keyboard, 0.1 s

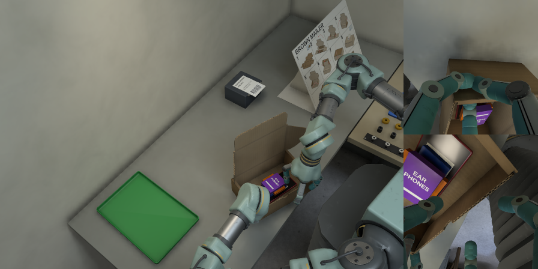R 231 1117 663, -11 99 -8, 69 2 -72, 76, tips 0 -46 146, 40 23 146, -40 23 147. L 77 1146 610, 5 93 37, -96 -7 29, 4, tips 0 9 144, 8 2 145, -11 -8 146. Base. Camera 1208, -6 77 63, 100 8 0

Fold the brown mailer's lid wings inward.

R> a4 f1 w6 q1 L> w1 z17
